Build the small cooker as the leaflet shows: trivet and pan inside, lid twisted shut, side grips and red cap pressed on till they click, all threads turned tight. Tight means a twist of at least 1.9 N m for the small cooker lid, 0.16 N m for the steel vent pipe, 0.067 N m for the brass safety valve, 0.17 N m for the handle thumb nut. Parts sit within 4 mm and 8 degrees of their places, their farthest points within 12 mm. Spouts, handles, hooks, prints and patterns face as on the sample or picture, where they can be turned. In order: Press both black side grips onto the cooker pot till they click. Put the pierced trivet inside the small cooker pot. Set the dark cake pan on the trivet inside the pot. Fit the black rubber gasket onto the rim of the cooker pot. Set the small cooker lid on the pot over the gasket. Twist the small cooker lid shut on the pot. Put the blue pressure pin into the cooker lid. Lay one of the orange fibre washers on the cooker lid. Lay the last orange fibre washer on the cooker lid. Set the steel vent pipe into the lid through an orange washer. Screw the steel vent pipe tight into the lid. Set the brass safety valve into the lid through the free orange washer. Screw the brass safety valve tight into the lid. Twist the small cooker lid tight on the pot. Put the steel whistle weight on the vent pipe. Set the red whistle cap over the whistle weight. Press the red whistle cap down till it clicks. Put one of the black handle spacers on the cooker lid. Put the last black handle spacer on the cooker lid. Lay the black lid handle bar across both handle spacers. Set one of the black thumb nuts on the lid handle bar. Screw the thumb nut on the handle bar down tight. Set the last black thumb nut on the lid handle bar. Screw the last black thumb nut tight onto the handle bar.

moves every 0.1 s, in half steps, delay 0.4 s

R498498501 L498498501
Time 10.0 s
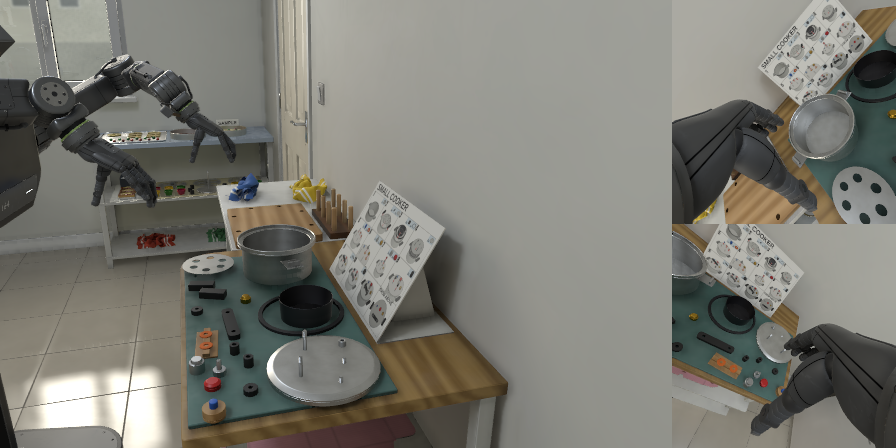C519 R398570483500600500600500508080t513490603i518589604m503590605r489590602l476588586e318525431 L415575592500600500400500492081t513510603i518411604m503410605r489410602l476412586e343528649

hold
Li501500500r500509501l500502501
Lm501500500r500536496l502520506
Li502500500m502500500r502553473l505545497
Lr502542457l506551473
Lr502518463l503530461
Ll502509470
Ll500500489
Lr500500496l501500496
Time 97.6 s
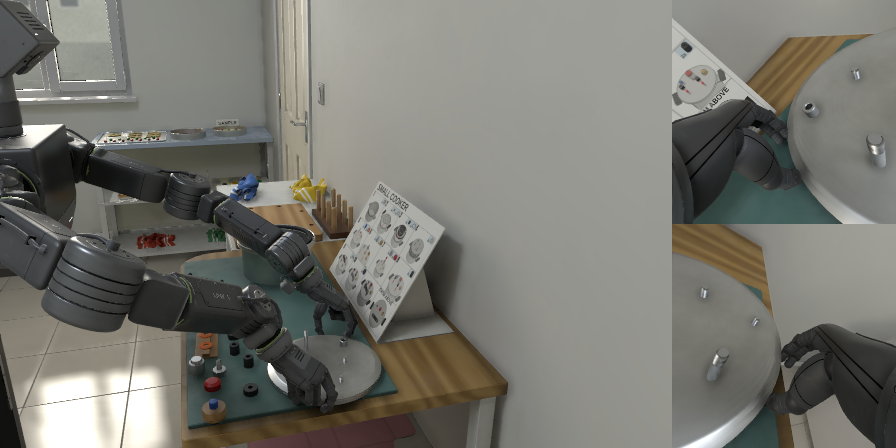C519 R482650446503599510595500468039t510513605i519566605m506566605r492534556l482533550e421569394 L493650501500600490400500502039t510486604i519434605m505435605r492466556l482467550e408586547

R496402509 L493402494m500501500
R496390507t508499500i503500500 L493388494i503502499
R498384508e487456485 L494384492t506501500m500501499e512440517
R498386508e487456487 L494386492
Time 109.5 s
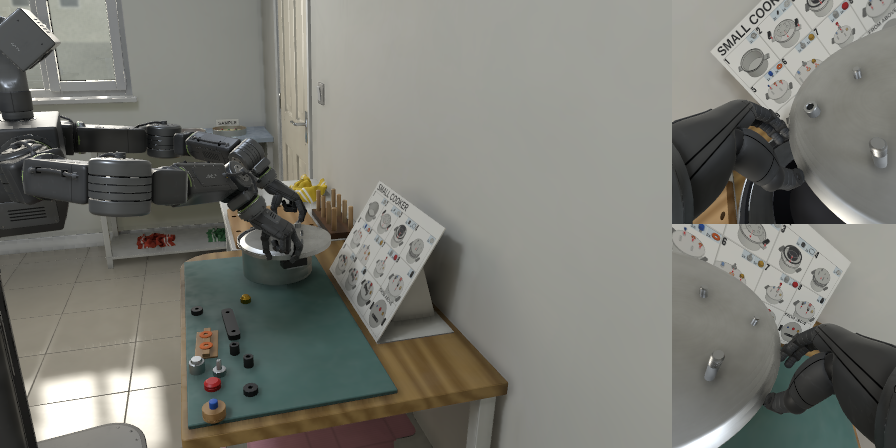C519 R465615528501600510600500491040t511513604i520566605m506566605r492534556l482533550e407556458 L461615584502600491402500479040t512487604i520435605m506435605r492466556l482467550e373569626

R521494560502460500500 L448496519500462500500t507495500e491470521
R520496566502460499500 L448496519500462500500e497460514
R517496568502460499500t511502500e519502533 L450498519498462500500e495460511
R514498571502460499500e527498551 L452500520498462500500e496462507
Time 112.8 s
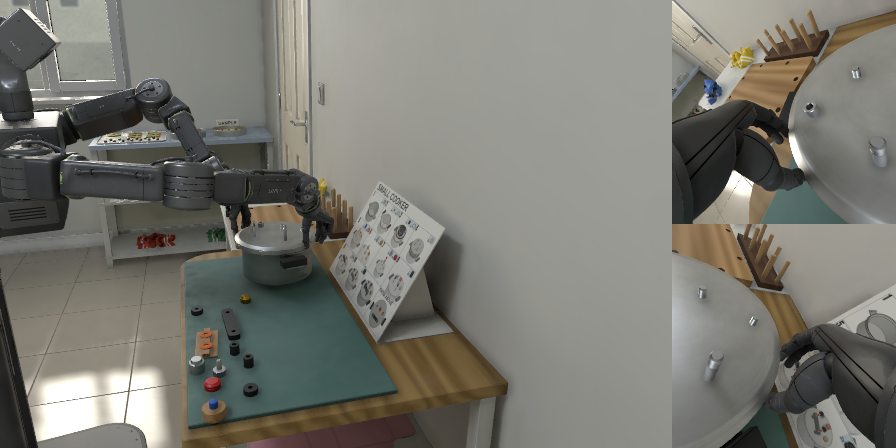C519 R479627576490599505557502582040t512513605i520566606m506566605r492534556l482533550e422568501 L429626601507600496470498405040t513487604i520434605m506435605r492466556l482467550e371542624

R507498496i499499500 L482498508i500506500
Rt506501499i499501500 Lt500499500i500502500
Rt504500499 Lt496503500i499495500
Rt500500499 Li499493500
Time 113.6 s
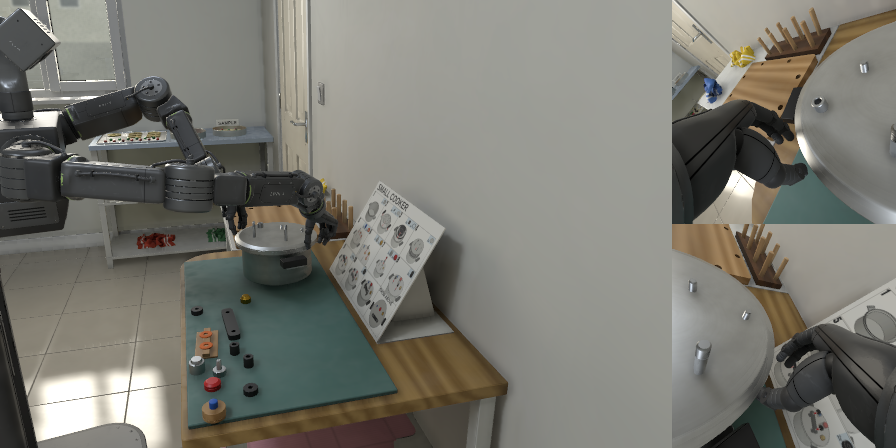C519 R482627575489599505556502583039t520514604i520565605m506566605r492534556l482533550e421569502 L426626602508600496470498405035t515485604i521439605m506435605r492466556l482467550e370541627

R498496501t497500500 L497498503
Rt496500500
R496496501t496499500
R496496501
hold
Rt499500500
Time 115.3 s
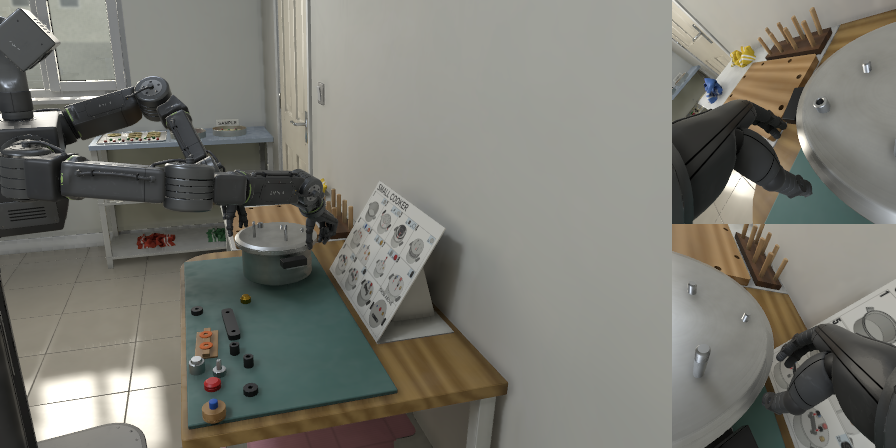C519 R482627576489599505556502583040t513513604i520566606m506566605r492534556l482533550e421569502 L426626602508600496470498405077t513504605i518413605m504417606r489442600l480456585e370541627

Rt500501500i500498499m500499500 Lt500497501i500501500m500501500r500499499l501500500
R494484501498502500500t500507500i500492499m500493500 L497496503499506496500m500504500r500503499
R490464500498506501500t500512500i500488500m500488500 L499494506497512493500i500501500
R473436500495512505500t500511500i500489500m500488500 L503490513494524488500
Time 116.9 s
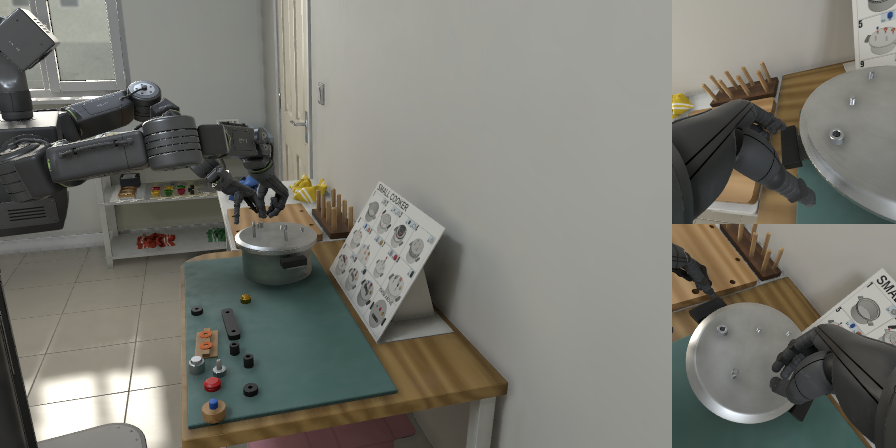C519 R445608576469595500581526553000t514537601i519545604m505545603r492534553l482533549e419546492 L435623616522592467420498441079t513507604i517418606m503414605r489414602l477415587e351548656

R495524497 L512542494t500498501i500496499m500501500r500502500l500501500
R497508497 L507528489t500494500i500499499m500505500r500506500l500504502
Lr500506500l500502501
L499504496500500500500i500502500m500505500r500506500l500500501
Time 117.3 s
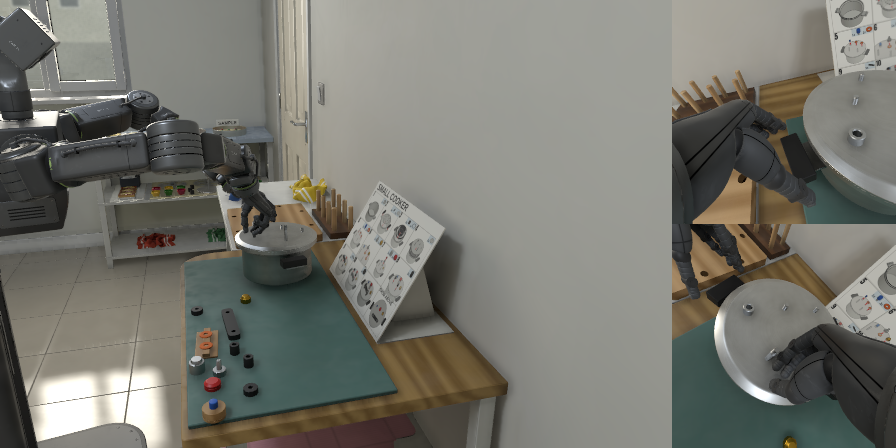C519 R439620576465594500582530548008t513529604i520550605m505550605r492534555l482533550e420549493 L439629621520587455409499458079t513507604i517418606m503414605r489414602l477415587e349555659

Lt500496500i500503500m500505500r500506500l500502501
Lt500495500i500504500m500505500r500506500l500503501
Lt500494500m500505500r500506500l500504502
Lt500495500i500503500m500505500r500506500l500505502
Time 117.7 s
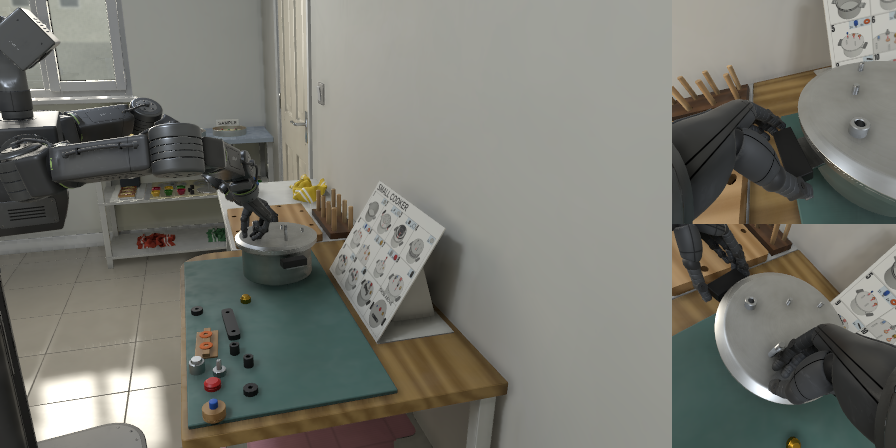C519 R438621576465594500582530548009t513529604i520550605m505550605r492534555l482533550e420550493 L440632619521587454409499458069t513501604i517418606m503420605r490421602l477417589e350559659

Lt500501500i500503500m501500500r500506500l500505501
Li500503500r500505500l500505501
Li500503500r500505500l500505500
Lt500495500i501500500m500501500r500496500l500499500
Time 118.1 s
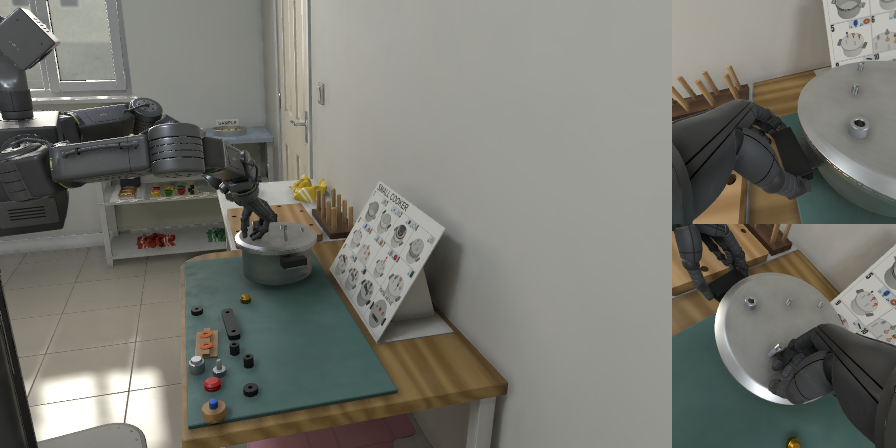C519 R439621576465594500582530548009t513529604i520550605m505550605r492534555l482533550e420550493 L440632619521587454409499458062t513497604i517422606m503424605r490428602l477423591e350559659

Lt501477499i500509500m499506499
Lt502461493i499518499m500511499
Lt504455488i499524498m500513498
Lm500514498
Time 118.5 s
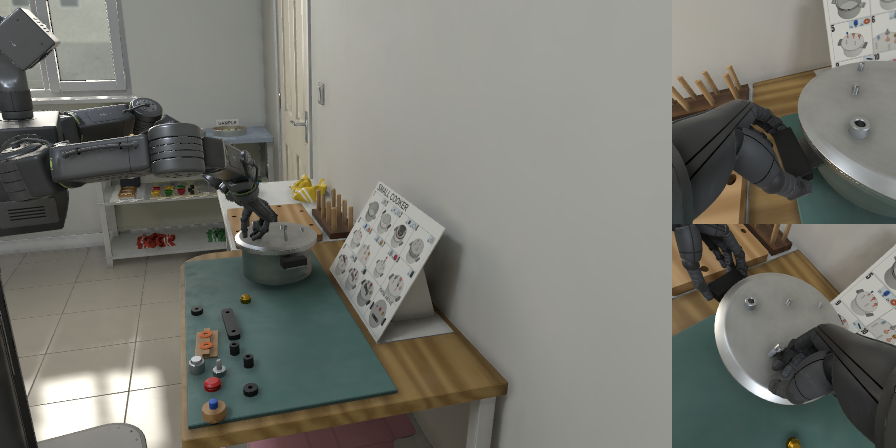C519 R439621576465594500582530548009t513529604i520550605m505550605r492534555l482533550e420550493 L440632619521587454409499458061t513497604i518424606m504423605r490431602l477427592e350558659

Lt504456487i500527497m500516498r500502500l500502500
hold
hold
hold
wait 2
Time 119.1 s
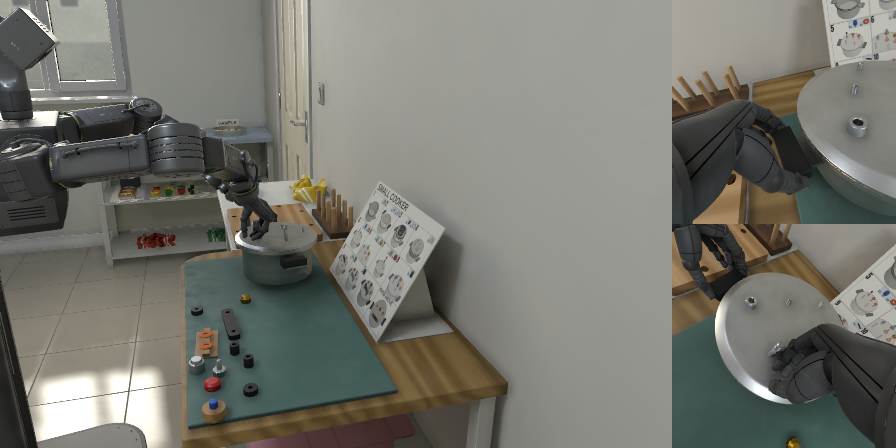C519 R439621576465594500582530548009t513529604i520550605m505550605r492534555l482533550e420550493 L440632619521587454409499458057t512493605i518424606m504423605r490430602l477428592e350559659

R498500500
R500500500
hold
hold
R498500500
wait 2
R495498505500504500500
R491498510500508500500
R489498514500510500500
R491498512500512500500
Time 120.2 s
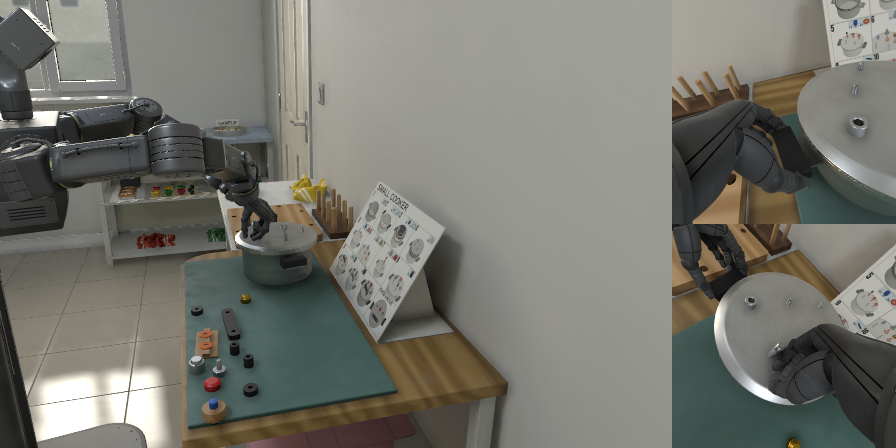C519 R439622576465594500582530548009t513529604i520550605m505550605r492534555l482533550e420550494 L440632619521587454409499458057t512493605i518424606m504423605r490430602l477428592e350558659

R491498512500512500500
R491498510500514500500
R491498510500514500500
R491498510500514500500
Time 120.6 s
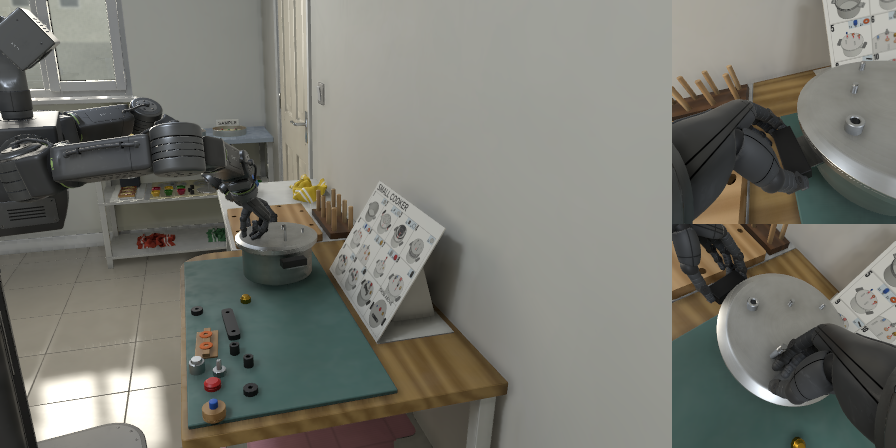C519 R438621578465594502584531544009t513529604i520550605m505550605r492534555l482533550e420550495 L440632619521587454409499458057t512493605i518424606m504423605r490430602l477428592e350558659

R493498511500512500500
R494498509500512500500
R494500509500514500500
R494500509500514500500
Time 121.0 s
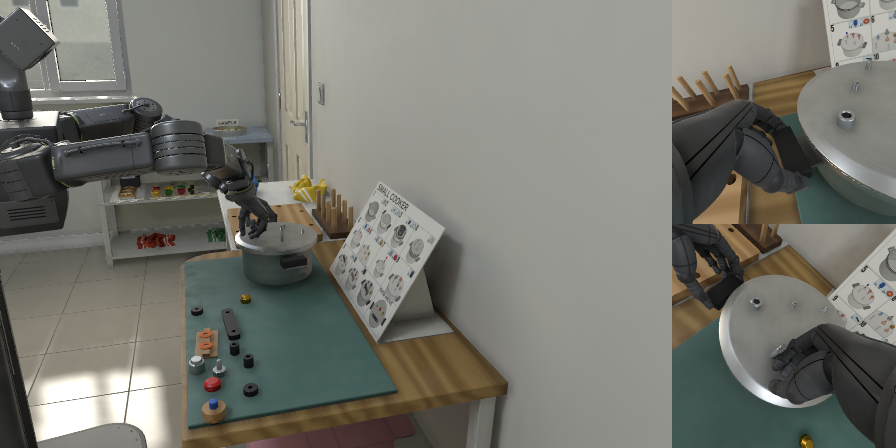C519 R436621580465594505588531536009t513529604i520550605m505550605r492534555l482533550e420549497 L440632619521587454409499458057t512493605i518424606m504423605r490430602l477428592e350558659

R493500511500514500500
R493498511500514500500
R495498511500514500500
R495498511500512500500
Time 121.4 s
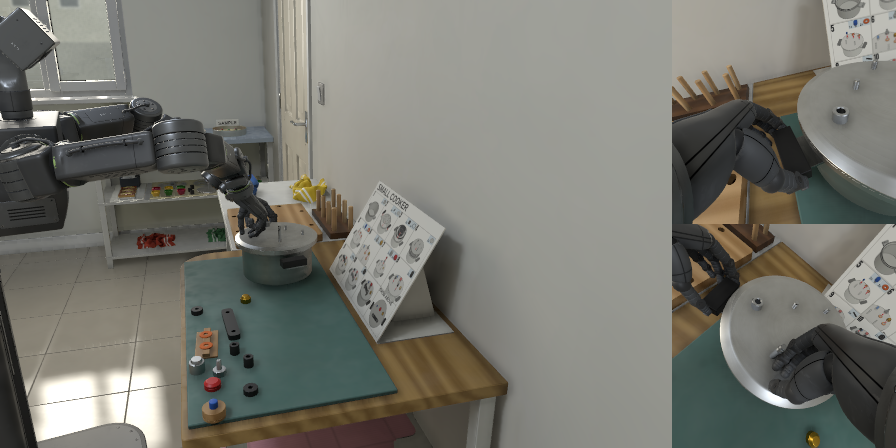C519 R436621582466594507590531530009t513529604i520550605m505550605r492534555l482533550e420549500 L440632619521587454409499458057t512493605i518424606m504423605r490430602l477428592e350558659

R495500511500512500500
R495500511500512500500i500501501
R496498509500514498500
R495498511500514498500
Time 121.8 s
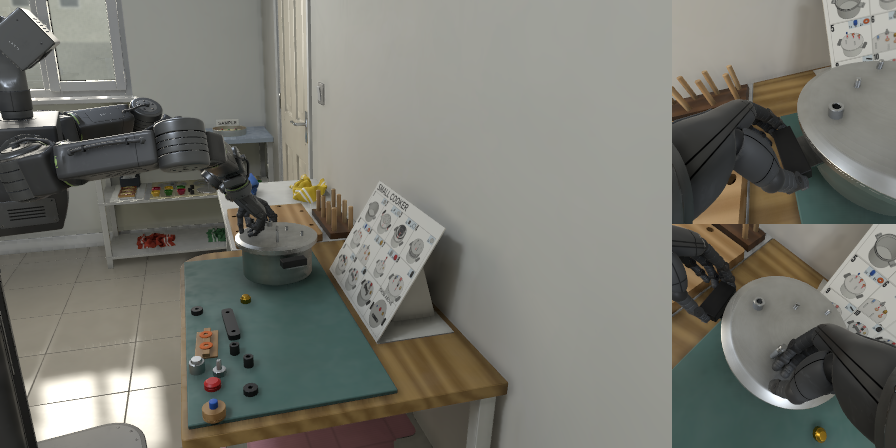C519 R435621584466594510592531522009t513529604i520550605m505550605r492534555l482533550e420549502 L440632619521587454409499458057t512493605i518424606m504423605r490430602l477428592e350558659

R497498512500514500500
R497498512500512500500
R497500512500512500500
R497500512500514500500
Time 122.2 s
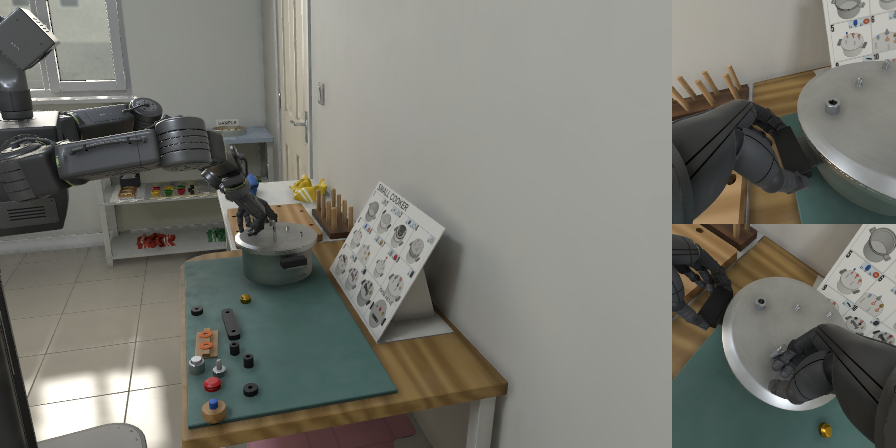C519 R435621586467594512594531515009t513528604i520551606m505550605r492534555l482533550e420549504 L440632619521587454409499458057t512493605i518424606m504423605r490430602l477428592e350558659

R497498512500514500500i500500499 Lt505457486i498528496m501517497
R497498512500514500500
R499498512500512500500
R499498512500512498500i501501500
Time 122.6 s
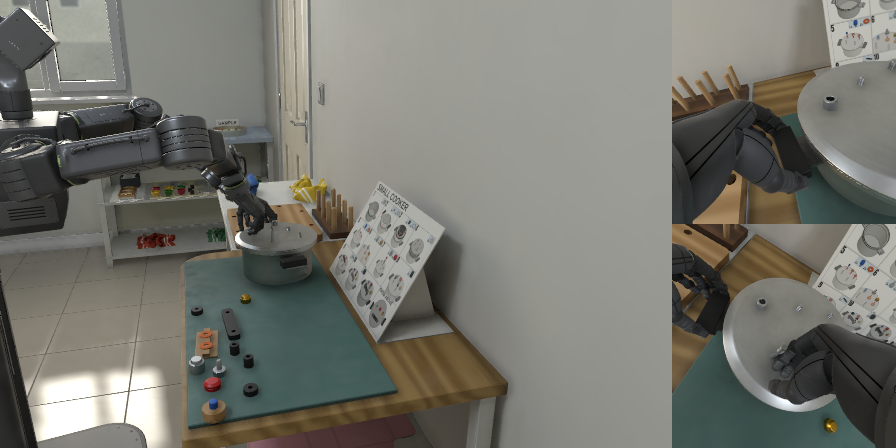C519 R435621588468594515595531507009t513528604i520551606m505550605r492534555l482533550e420549507 L440632619521587454409499458057t512493605i518424606m504423605r490430602l477428592e350558659

R499498512500512498500i501502501
R499498512500512500500
R501500515500510500500i501502501 L497498495
R502502517e497498524 L496498491
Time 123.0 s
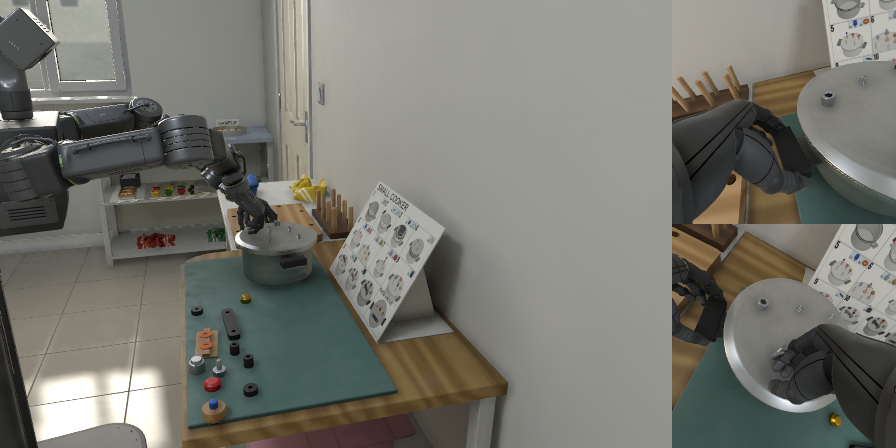C519 R435621590469594517595531501008t513528604i519549604m505550605r492534555l482533550e420549510 L440632619521587454409500458057t512493604i517424605m504423605r490430602l477428592e350559659

R501502521500504500500e496500526 L494498488
R503502523i502504501 L493498484
R502504525 L494498480t508460488m501520498
R502504527i503508502 L495498478
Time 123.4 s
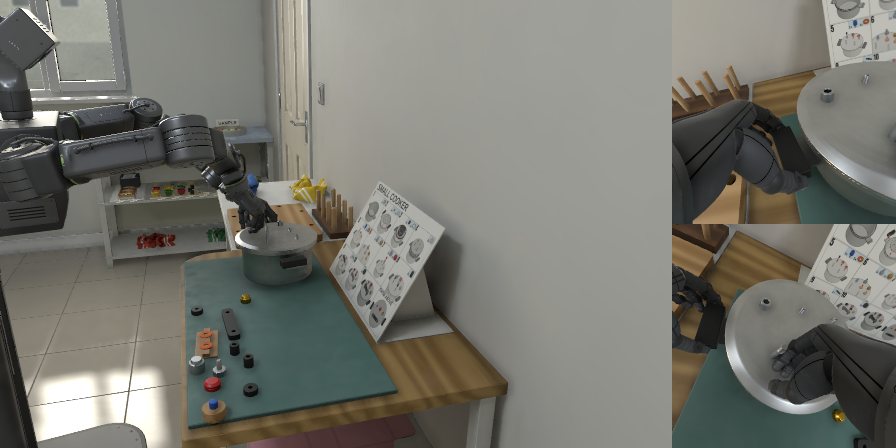C519 R435622592471594519595531494008t513528604i519549605m505550605r492534555l482533550e420549512 L440632619521587455409500458057t511492604i516423605m504422605r490430602l477428592e350559659

Ri504509502 L495498476t507460487i502529498m501519498
Ri504512503
Ri505513503
Ri505514503m500502501
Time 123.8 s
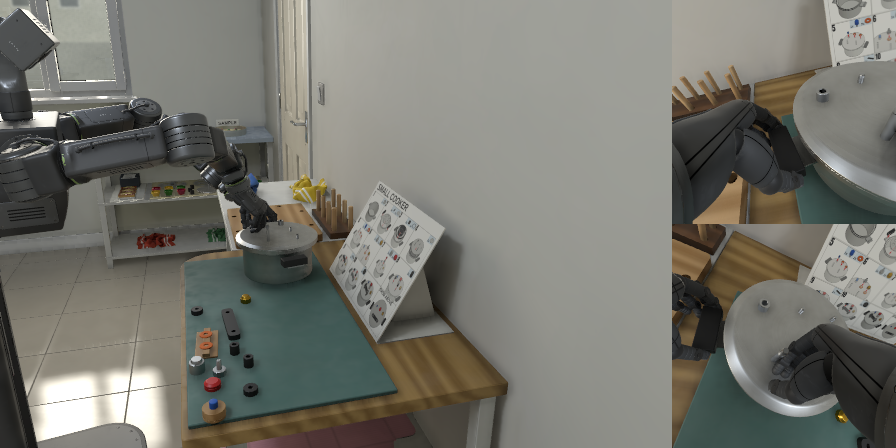C519 R436622594471594519595531492006t513528604i518544604m505550605r492534555l482533550e420549515 L440632619521587456410500457057t508489604i514420604m502419605r489429602l477428592e350559659

Ri506515503
Ri506516503
R500502516i507517503 L497500477
R501502521i507517503 L496500474
R501504523i508518503m500502501 L496500472
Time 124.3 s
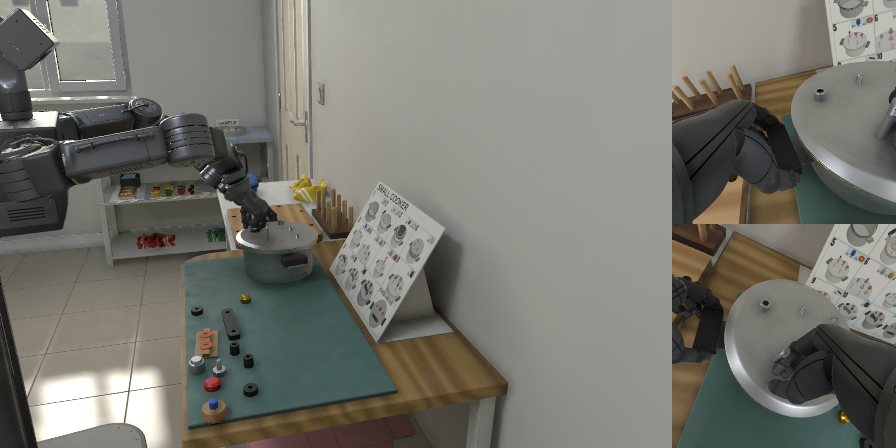C519 R436622594471594520595531492006t513528604i518545604m505550605r492534555l482533550e420549516 L440632619521587456410500456057t506486603i514417604m501416605r488427602l477428592e350559659

hold
Ri509518503m501502502
Ri509519503
Ri510520503 L496500472
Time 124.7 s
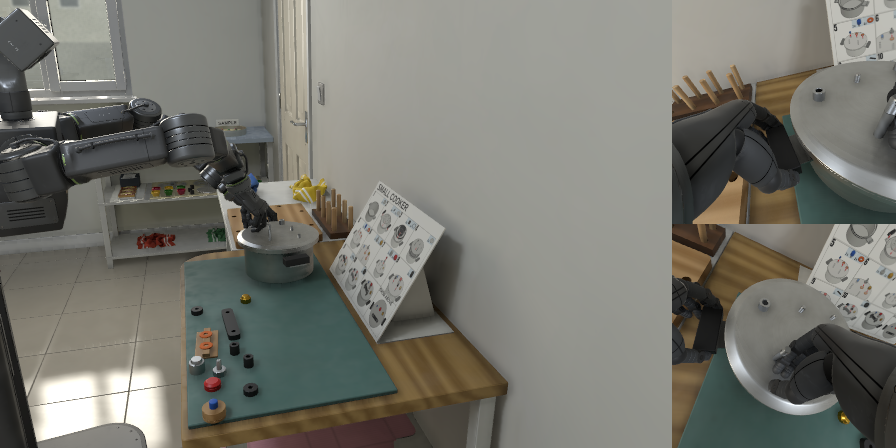C519 R436622595472594520595531491007t513528604i518547604m505550605r492534555l482533550e420549516 L440632619522587456411500455057t506485603i514415603m501415604r487426602l477428592e350559659

Rm500503502
Ri511520503m500504502
hold
R497504514i512520502 L496500474
R496502509 L497502479
R494500501i512519501 L500502484
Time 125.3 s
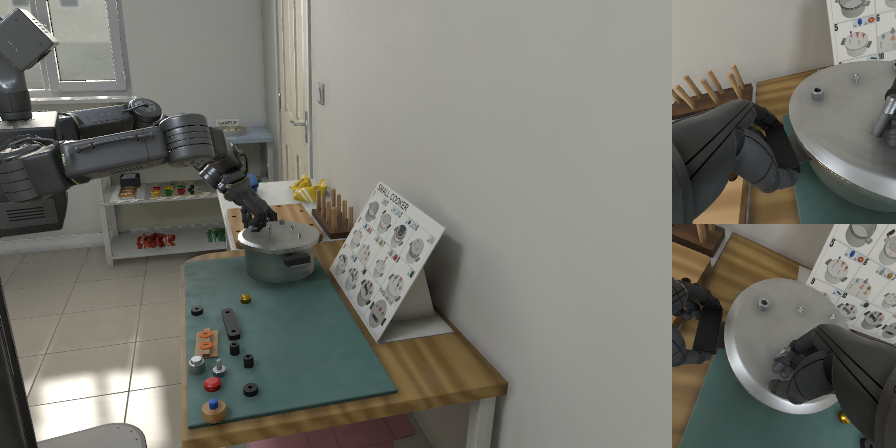C519 R436622595472594520595530491008t513528604i519549605m506550605r492534555l482533550e420549516 L440632619522587456411500455057t505484603i514415603m500414604r487425602l477428592e350559659

R493498494i512518501 L500502490
R494498490m499503501 L501502494
R495496485i509513501 L503502497t508466489i502530500m502521499
R496496483i507511500 L500502498493504496500t503482497i501515502m501511501r500501500
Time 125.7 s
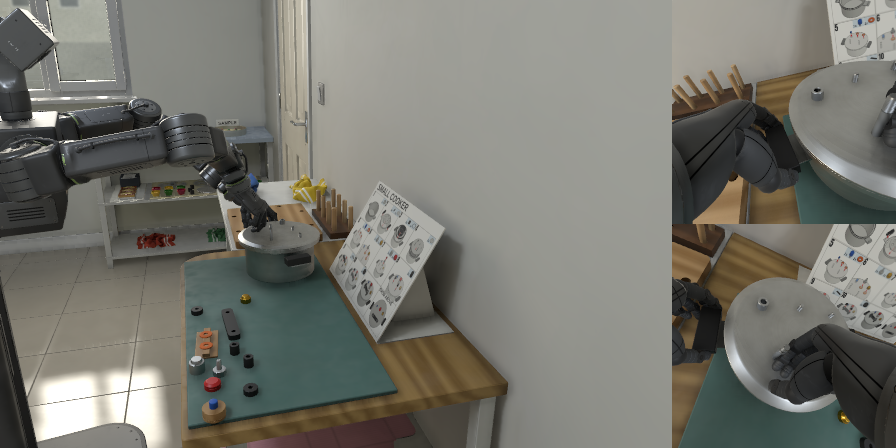C519 R436622594472594520595530492011t513528604i521553606m506551606r492534555l482533550e420549516 L440632619522587456410500455057t507484603i514415603m501414604r487426602l477428592e350559659

R496498483i504508500 L499504498485504492500t498499500i499499500m499499500r499498500
R497498487i500503500m500499499 L497504497478502491500t498499499i499497499m499497500r499496500l500499500
Ri497499500m501498499 L496506499474502488500t499499499i499497500m499497500r499496500l500498500
Ri495495500m501498499 L498506500478502491500t499500499i500498500m500497500r500496500l500497500
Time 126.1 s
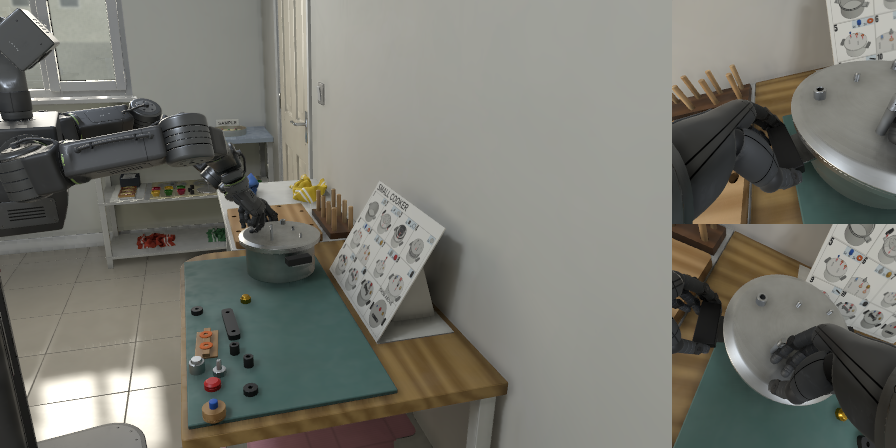C519 R435621592471594520595531493016t513528604i528561607m505553606r492534555l482533550e420549513 L440632620522586454410500457058t509487604i515417604m502416605r489429602l477428592e350559659

R499500496i495493500 Lt499502500i500497500m500497500r500495500l500497499
Ri496492499 L499500498495500497500m500498500l500498499
Ri496492499 Li499500500m500501500r500497500
Ri497494499 Lt505508501i503511502m503508501r502502500l500497499
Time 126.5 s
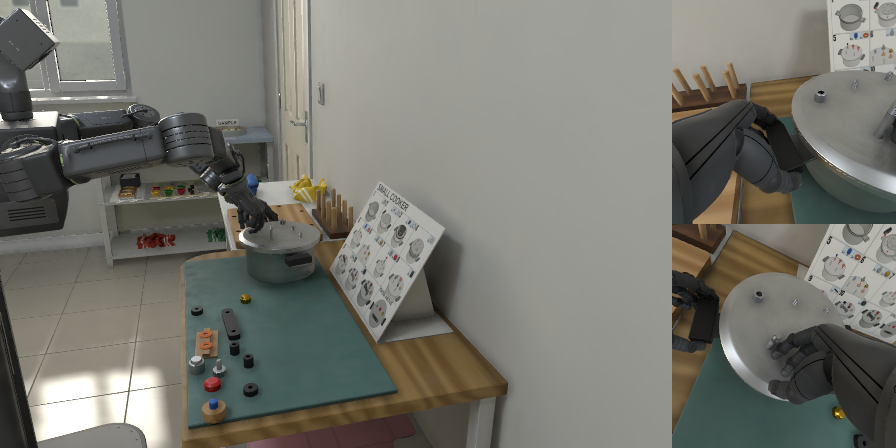C519 R435621591471594519595531494015t513528604i525561607m506551605r492534555l482533550e420548511 L440633620526578443409499458064t508489603i514412603m501412605r487424602l477425592e346565662

L498498500t506507501m503513501
Lt505498501i503504502m502501501r502499500l499494498
Lt502486499i501504501m500499500
Lt501481498i500508501m500501500
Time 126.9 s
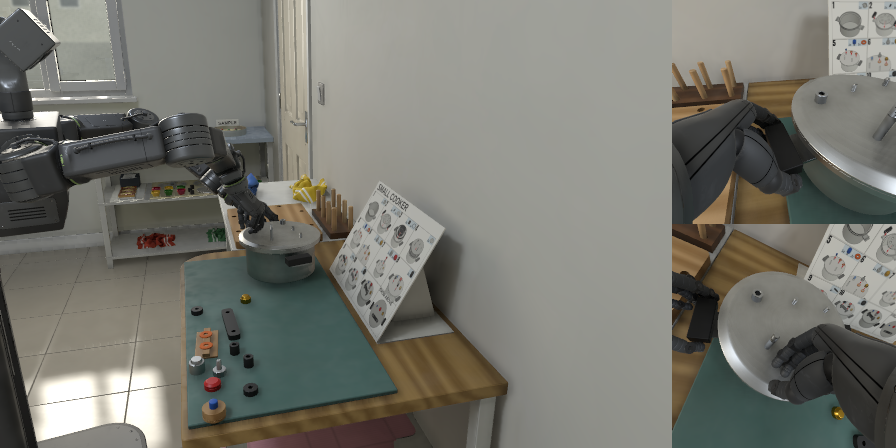C519 R435621591471594519595531494010t513528604i521552606m506551605r492534555l482533550e420548511 L440633619527577442409499458066t508492604i515413604m502413605r488421602l477426592e345567663

R498486500 Lt502471494i500514501m500505500
R500468500t500499500 Lt502474495i500514502r500501500
R500452484499498498500t500493500i500506500m500506500 Lt502482497i500509501m500502500
R500446457497494493500t500491500i500509500m500509500e495466460 Lt501488498i500507501m500501500r500502501
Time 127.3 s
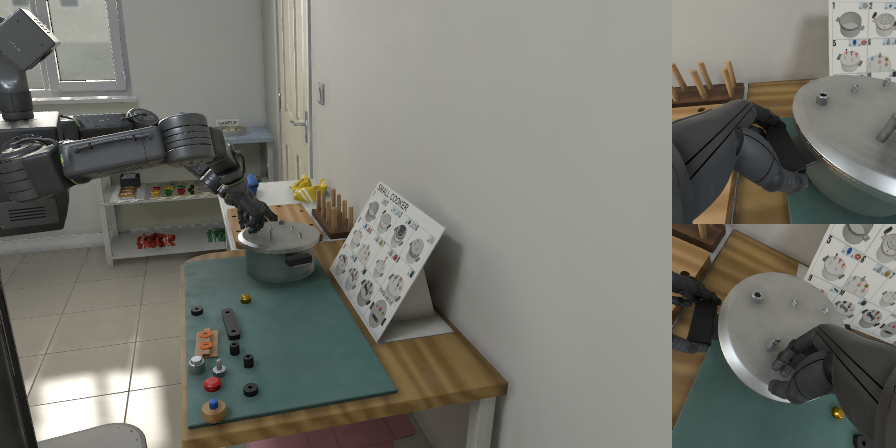C519 R435621591471594519595531494010t513528604i520551606m506551605r492534555l482533550e420548511 L440633619527577442409500458060t512490604i517418605m503417606r489420602l476420590e345567663

R499458424496490491500e494466429 Lt501492499i500505501m500499500
R502476396496488491500t500496500e491474406 Lt501494500i500503501
R502494377494490492500 Lt501496500m500499500r501500500
R502504369494490492500 Lt500497500i500502501m500499500
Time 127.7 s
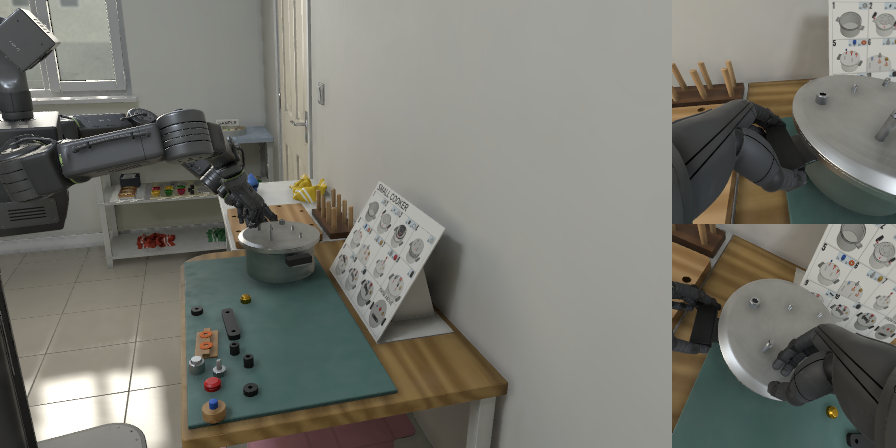C519 R435615588472594518595530495020t513523604i520556606m506556605r492534555l482533550e419545508 L440633620527577441409499458059t512489604i518418605m503417605r489420602l476420590e345567663

R502508369494490492500 Lt500497500r500499500
R502510369496490493500 Lt501495500i499504501
R502512369496492493500e460518380 Lt501490499i499507501m500501500r500501500
R502514369496492493500 Lt502484498i499510501m500503500
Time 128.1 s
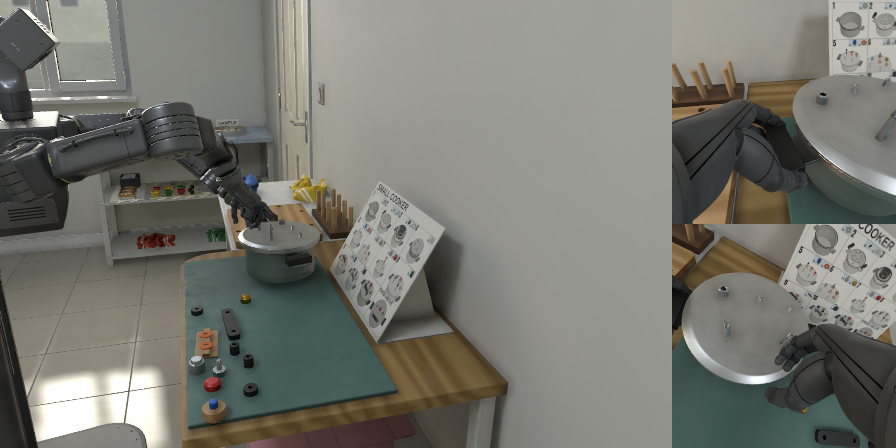C519 R436612570476596514597524500028t513519604i520560606m506560605r492534555l482533550e418542491 L440633620527577442409500458062t512491604i518417605m503416606r490420602l476420590e345566663

R502514369496492493500 Lt502480497i500512501m500504500r500502500
R501514371496492493500 Lt502482497r500503500
R501514371496492493500 Lt501485498i500508501r500502500
R501516371494492492500 Lt501490499i500506501m500501500
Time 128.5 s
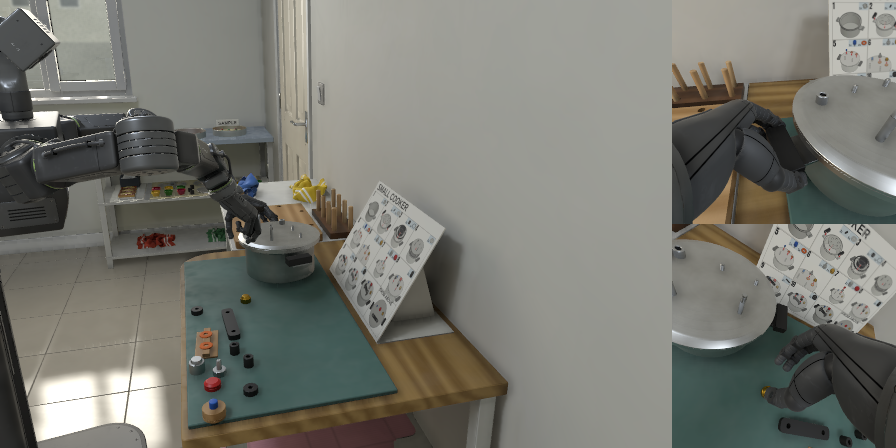C519 R437614548480597511598519505028t513519604i520560606m506560605r492534555l482533550e411545469 L440633620527577442409500458060t512490604i517417606m503416605r489420602l476420590e345566663

R501516371496492493500 Lt501493500i500505501
R502516369496492493500 Lt501495500i500504501m500499500r501501500
R502518369496492493500 Lt501496500i500503501
R502518369496492491500 Lt501496500m500499500r501500500
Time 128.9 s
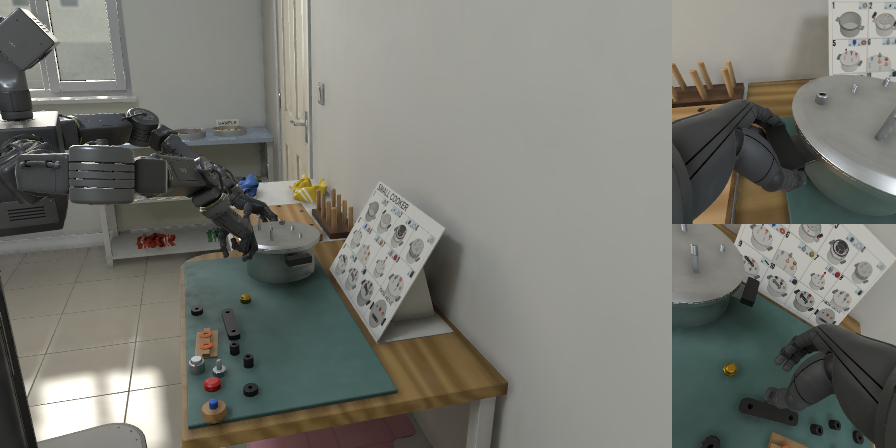C519 R438617526484598508598515509028t513519604i520560606m506560605r492534555l482533550e398554449 L440633620527577442409499458059t512489604i517417605m503417605r489421602l476420590e345566662

R501518371496492491500e390554454 Lt501495500i500505501
R501518371496492491500e393546465 Lt501490499i500508501m500501500r500501500
R501520371496492493500 Lt502485498i500511501m500503500r500502500
R501520371496494493500 Lt502482497i500511501m500504500r500503500
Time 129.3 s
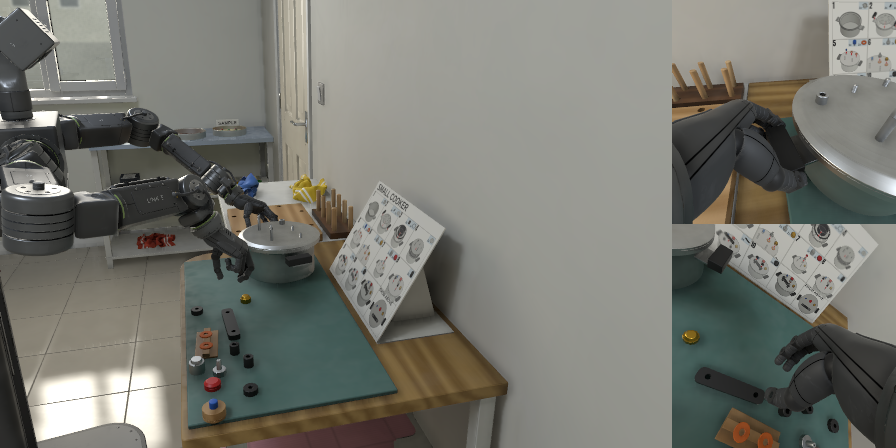C519 R439620501489599506598511514028t513519604i520560606m506560605r492534555l482533550e378567435 L440633620527577442409499458061t512490605i517417605m503416605r489420602l476420590e345566662

R501522371496494493500 Lt502484498i500509501
R501520371496492491500e428522493 Lt501489499i500507501m500501500
R501524371496492491500e439518496 Lt501492499i500505501r501502500
R501524371496492491500e451516499 Lt501494499i500504501m500499500r501501500
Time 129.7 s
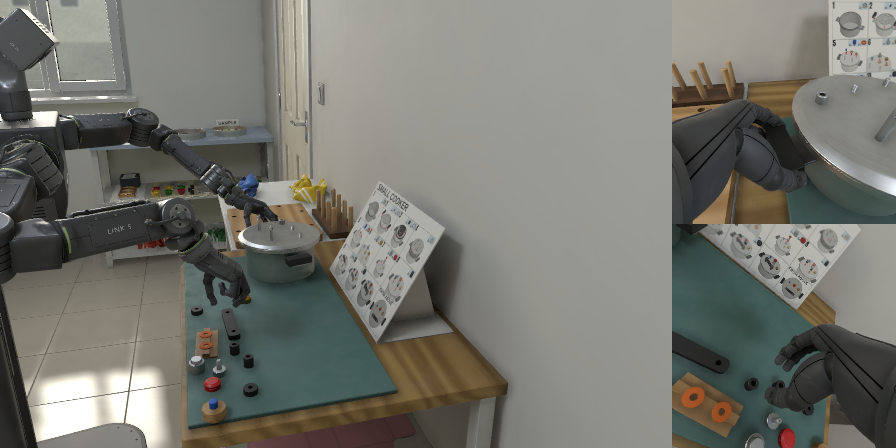C519 R439624482492600504598507518028t513519604i520560606m506560605r492534555l482533550e360574429 L440633619527577442409499458059t512489604i518418605m503417605r489421602l476420590e345566662

R500528377496494493500e465510500 Lt501495500i500503501
R500530385496494493500e475514502 Lt501496500
R500530403 Lt501497500i500503500r500501500
R500528428
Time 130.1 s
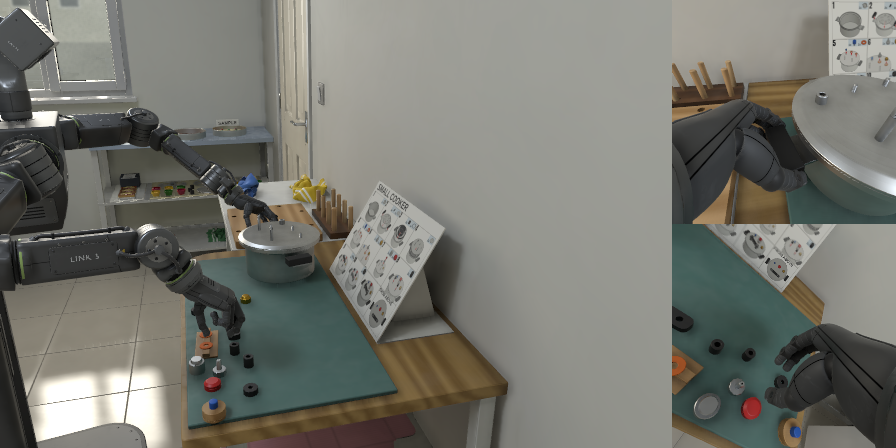C519 R440628460497600502597503522028t513519604i520560606m506560605r492534555l482533550e349577428 L440633619527577442409499458060t512490604i518417605m503416605r489421602l476420590e346566662

R500522455499498498500 Lt501492499i500507501m500501500
Lr501502500
Lt501493500i500505501l501501500
Lt501494500i500504501
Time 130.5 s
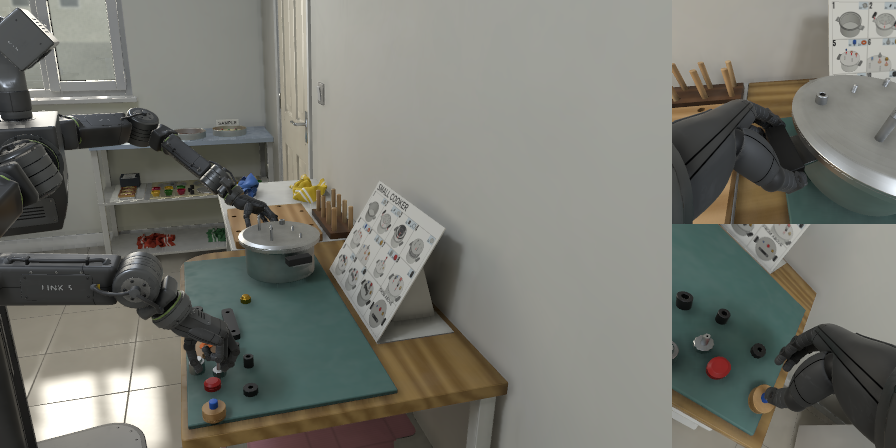C519 R441633442500600501597500525028t513519604i520560606m506560605r492534555l482533550e345579428 L440633619527577442409499458061t512490604i517417605m503416605r489421602l476420590e346566662

Lt501495500i500503501
Lt501496500r500501500
Li500503501m500499500
Lt501494500i500506501m500501500
Lt501491499i500507501r501502500
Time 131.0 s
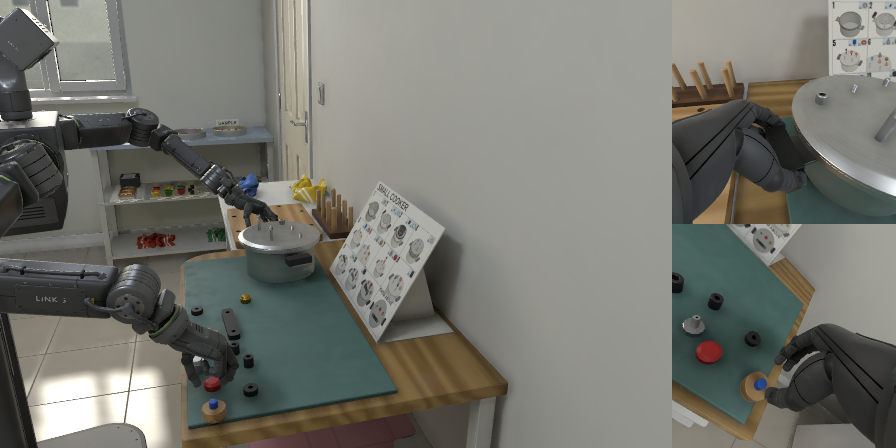C519 R441635440500600500597500526028t513519604i520560606m506560605r492534555l482533550e346579428 L440633619527577442409499458061t512490605i517417605m503416605r489421602l477421590e346566662

Lt502488499i500509501m500502500
R496496501
Lt501490499i500506501
Lt501492499i500505501m500501500
R498498501 Lt501494500i500504501m500500501
Lt501496500i500503501m500499500
R498502501 Lt501497500
R500514500 Lt501495500i499505501r500501500
R500526500 Lt501491499i499508501m500502500r501502501
R502540500 Lt501487498i500509501m500503500
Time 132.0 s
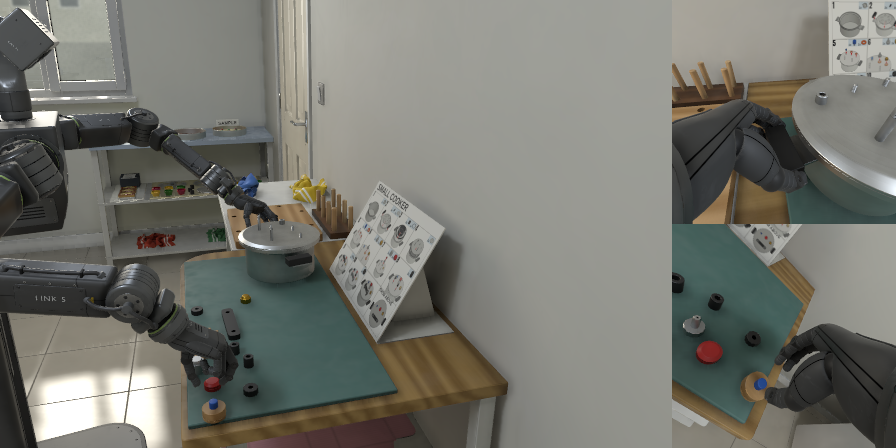C519 R441634440500600500597500526028t513519604i520560606m506560605r492534555l482533550e345579428 L440633619527577442409499458061t512490605i518417605m503416606r489421602l477421590e346566662

R500546500 Lt501486498i500509501
R500544502 Lt501488499i500507501r500501500
R498534500 Lt501492500i500505501m500501501
R498520501 Lt501494500i500504501m500500501r501500500
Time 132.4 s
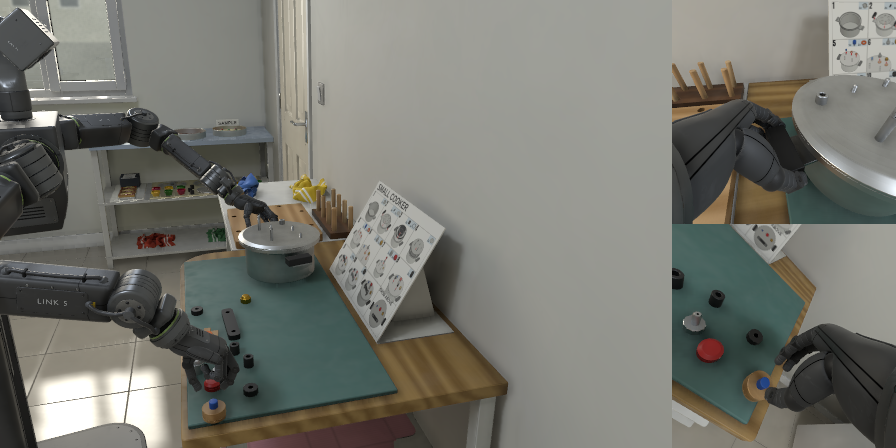C519 R441638440500600500597500525028t513519604i520560606m506560605r492534555l482533550e347579428 L440633619527577442409500458060t512490604i517418605m503417605r489421602l477421590e346566662

Lt501495500i500503501m500499500
Lt501496500
Rt500503500i500495500m500496500 Lt501495500i500505501
Rt500505500i500493500m500495500 Lt501490499i500509501m500502500r500501500
